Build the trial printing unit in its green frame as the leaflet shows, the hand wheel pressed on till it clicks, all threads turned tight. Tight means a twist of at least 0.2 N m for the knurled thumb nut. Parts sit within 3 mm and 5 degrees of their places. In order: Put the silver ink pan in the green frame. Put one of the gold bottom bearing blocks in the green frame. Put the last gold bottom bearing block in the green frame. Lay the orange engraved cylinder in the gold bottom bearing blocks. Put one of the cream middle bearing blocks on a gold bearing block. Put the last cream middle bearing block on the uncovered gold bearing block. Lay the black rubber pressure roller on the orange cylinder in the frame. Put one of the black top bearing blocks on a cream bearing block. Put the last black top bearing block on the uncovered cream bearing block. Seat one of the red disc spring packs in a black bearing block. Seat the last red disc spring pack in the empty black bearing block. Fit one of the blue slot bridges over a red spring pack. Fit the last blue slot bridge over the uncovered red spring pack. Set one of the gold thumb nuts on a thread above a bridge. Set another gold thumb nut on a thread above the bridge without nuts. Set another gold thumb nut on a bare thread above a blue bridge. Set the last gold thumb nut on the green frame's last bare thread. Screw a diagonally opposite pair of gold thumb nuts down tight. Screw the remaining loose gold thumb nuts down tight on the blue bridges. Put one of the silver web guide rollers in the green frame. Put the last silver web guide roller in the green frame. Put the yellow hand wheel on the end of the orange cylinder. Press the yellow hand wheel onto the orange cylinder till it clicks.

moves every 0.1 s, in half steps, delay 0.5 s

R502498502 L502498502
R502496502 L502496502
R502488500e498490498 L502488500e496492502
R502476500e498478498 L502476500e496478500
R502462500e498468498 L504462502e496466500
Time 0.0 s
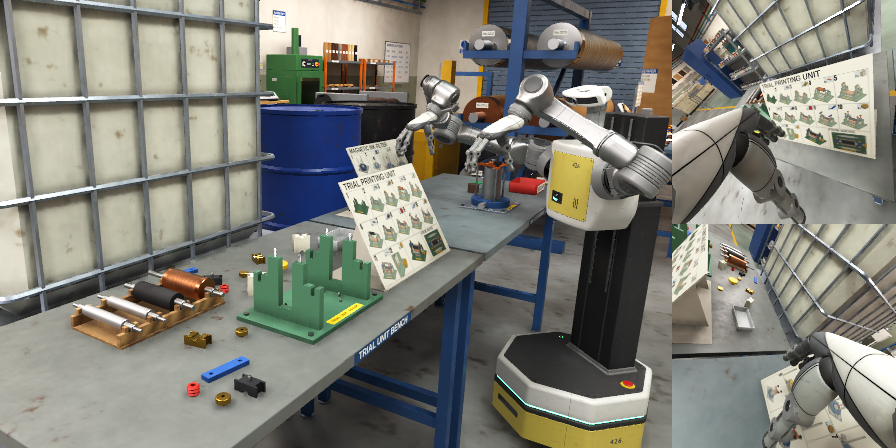C516 R577571757500600500403500476104t509490633i525612635m507613635r489613631e620558840 L610564633500600500597500524104t509510633i525388635m506387635r489387631e696558592

R504454502e498460498 L504454502e496460502
R502446502e498456496 L502446502e494456504
R502446502e498456496 L502446500e492456504
R502452500e498458496 L502452502e494458502
R502458500e498460498 L502456500e496460502
R502460500e498462498 L502458500e496462502
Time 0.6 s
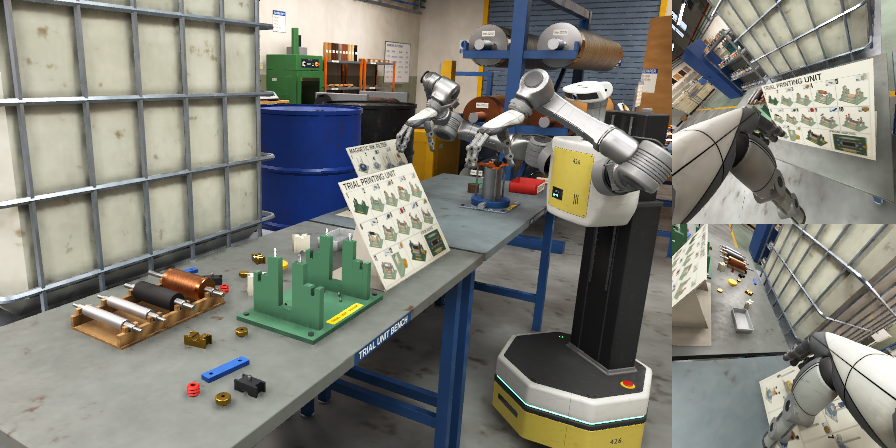C516 R577567757500600500403500476104t509490633i525612635m507613635r489613631e620553840 L610560633500600500597500524104t509510633i525388635m506387635r489387631e696554592

R502460502e498464498 L502460500e496464500
R502458502e498462498 L502458502e496462500
R502454502e498460498 L502454502e494458502
R504456502e498460498 L502456502e496460502
R504458500e498462498 L502458502e496462502
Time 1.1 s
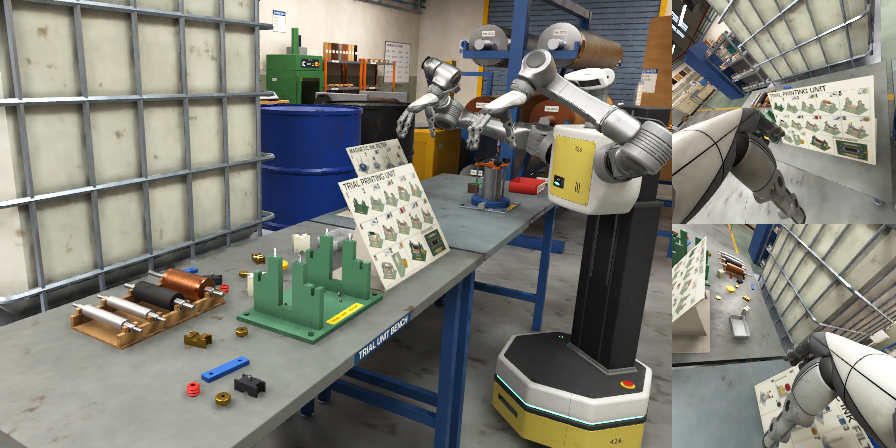C516 R577555757500600500403500476104t509490633i525612635m507613635r489613631e620542840 L610547633500600500597500524104t509510633i525388635m506387635r489387631e696542593

R502462500e498464498 L502460502e496464500
R502458500e498462498 L502458500e496462500
R502456502e498460498 L502456500e496460500
R502454502e498458498 L504454500e496458502
R502456502e498460498 L504456502e496460502
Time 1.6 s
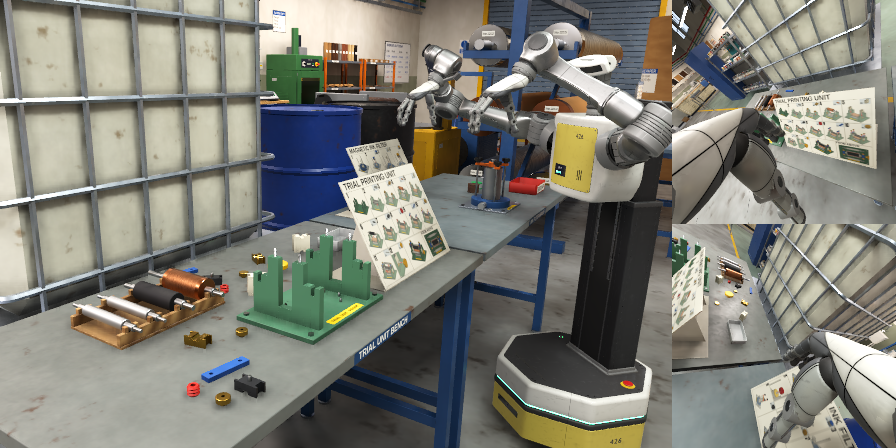C516 R577544758500600500403500476104t509490633i525612635m507613635r489613631e620531840 L609537633500600500597500524104t509510633i525388635m506387635r489387631e696531593

R502458500e498462498 L502458502e494462502
R502458500e498462498 L502458502e494462502
R502458500e498462498 L502458502e496462502
R504462502e498466498 L504462500e496464500
R504468502e498468500 L502468500e498466498
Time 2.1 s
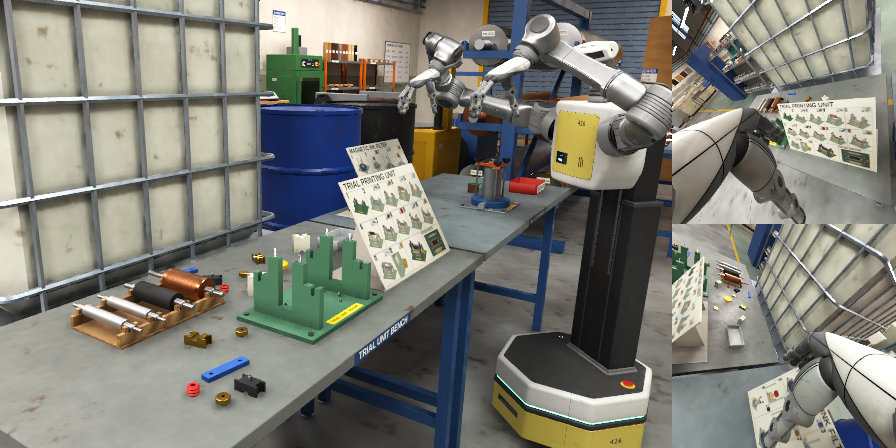C516 R577533757500600500403500476104t509490633i525612635m507613635r489613631e620520840 L609526633500600500597500524104t509510633i525388635m506387635r489387631e696521593

R502480502e498478500 L502480502e498476498
hold
hold
hold
hold
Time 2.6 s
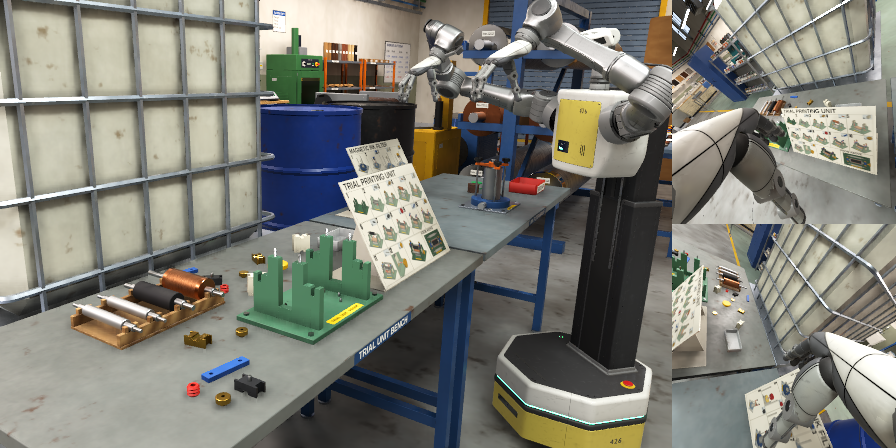C516 R577523757500600500403500476104t509490633i525612635m507613635r489613631e620510840 L610516633500600500597500524104t509510633i525388635m506387635r489387631e696510593

R504496500
hold
B502504500
B504509499
B507515498
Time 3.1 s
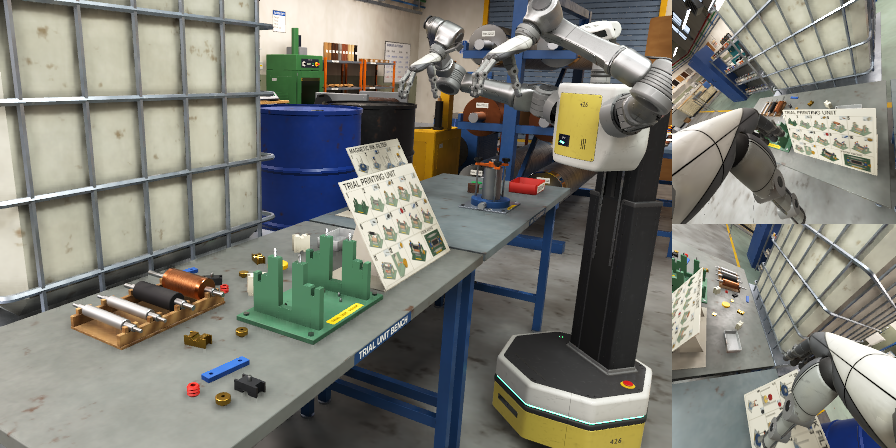C516 R577521758500600500403500476104t509490633i525612635m507613635r489613631e620507840 L609514633500600500597500524104t509510633i525388635m506387635r489387631e696507592

B510520497
B514526497
B516532497
B518537496
L504498496 B521542495
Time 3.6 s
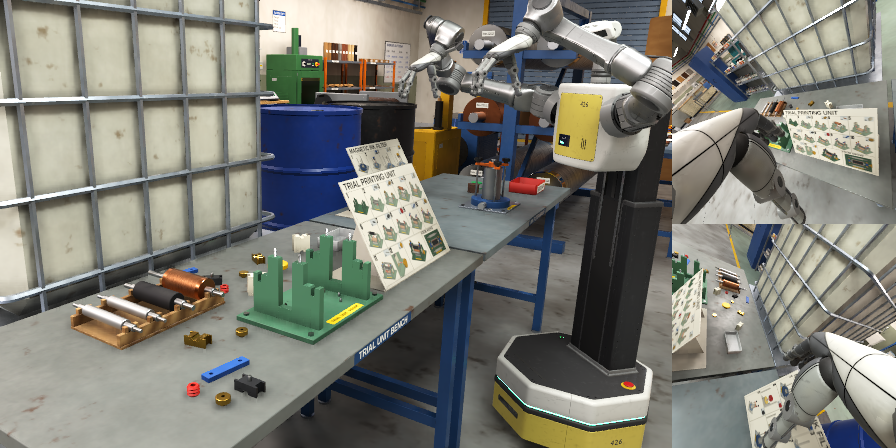C516 R577521756500600500403500476104t509490633i525612635m507613635r489613631e620507839 L609513632500600500597500524104t509510633i525388635m506387635r489387631e696507590

B523546494
B525551494
B527555494
B529558494
B531561493
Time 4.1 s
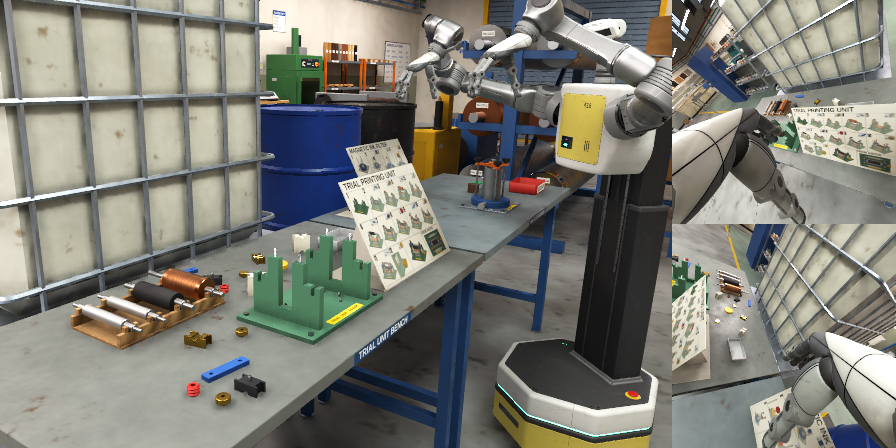C516 R573521741500600500403500477104t509490633i525612635m507613635r489613631e617507825 L603514616500600500597500523104t509510633i525388635m506387635r489387631e691507576

B532564493
B533567492
B534568492
B535569492
B535569492
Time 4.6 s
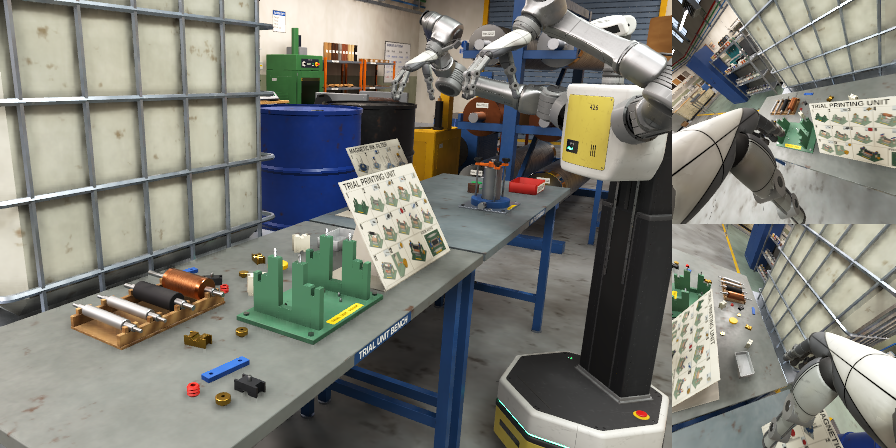C516 R566521714500600500402500479104t509490633i525612635m507613635r489613631e613507798 L594513589500600500598500521104t509510633i525388635m506387635r489387631e680507548

B535569492
B535569492
B535569492
B533567492
B532565493
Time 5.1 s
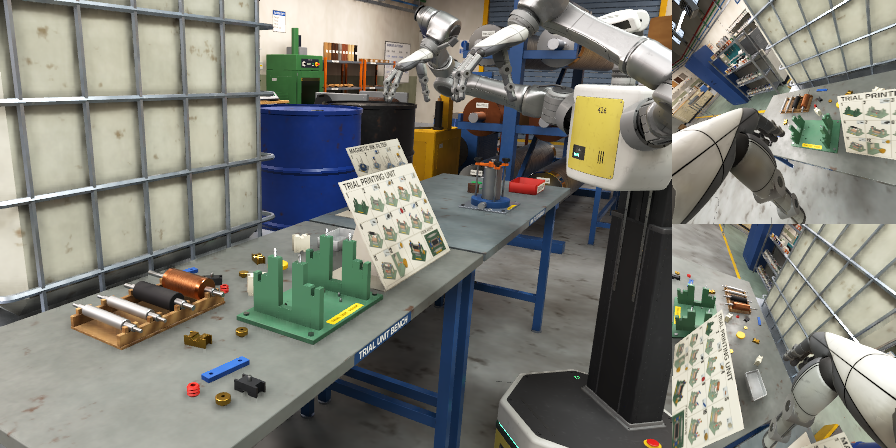C516 R557521681500600500402500482104t509490633i525612635m507613635r489613631e606507765 L581513555500600500598500518104t509510633i525388635m506387635r489387631e667507512

B532563493
B531561493
B529558493
B527554494
B524549494
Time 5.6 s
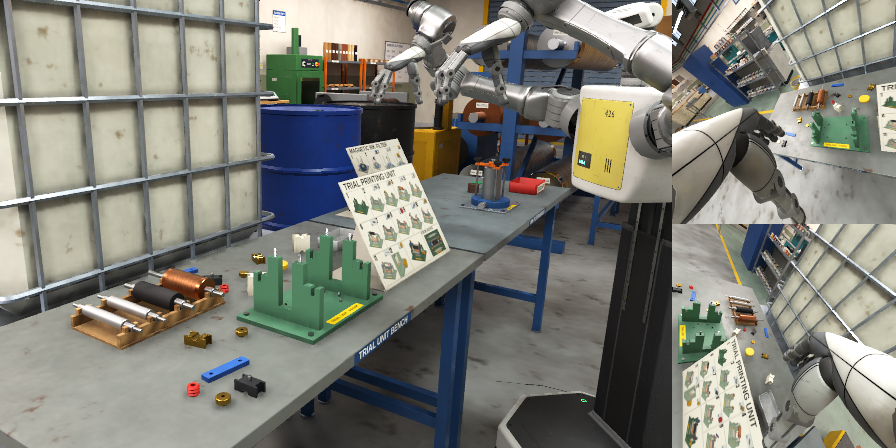C516 R546521648500600500401500485104t509490633i525612635m507613635r489613631e597507730 L567514521500600500599500515104t509510633i525388635m506387635r489387631e651507476

B522545495
B520541495
B518536496
B515530497
B512525497
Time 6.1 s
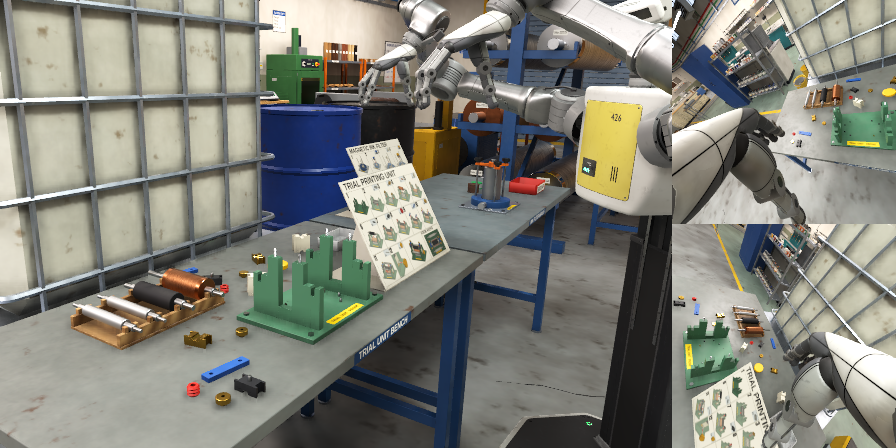C516 R536521620500600500401500487104t509490633i525612635m507613635r489613631e589507700 L554514492500600500599500513104t509510633i525388635m506387635r489387631e637507445

B510519498
B507514498
B504507499
B502503499
B505500499
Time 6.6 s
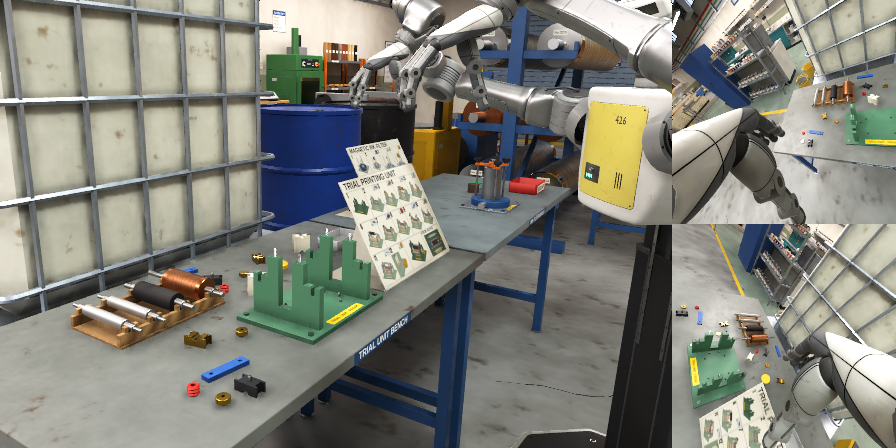C516 R530521602500600500401500489104t509490633i525612635m507613635r489613631e584507681 L546514475500600500599500511104t509510633i525388635m506387635r489387631e627507425

B511499498
B519498497
B526497495
B532497493
B537497492
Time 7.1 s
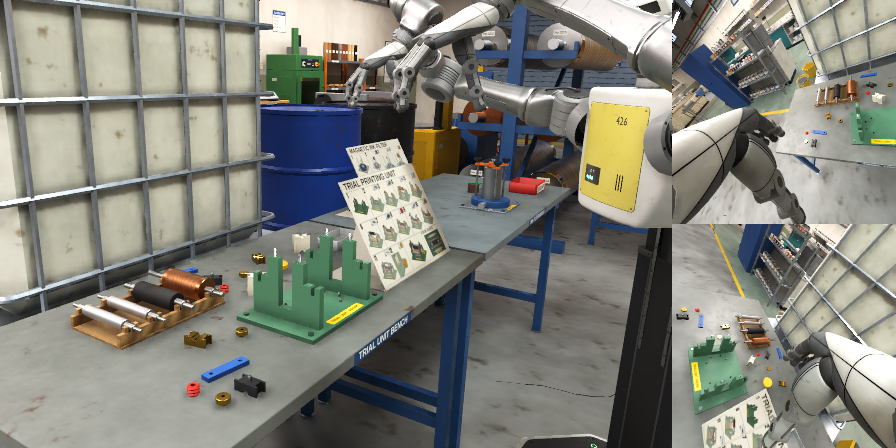C516 R528521598500600500401500489104t509490633i525612635m507613635r489613631e582507675 L543513471500600500599500511104t509510633i525388635m506387635r489387631e624507418

B542496492
B546495491
B550495490
B553496489
B556495489
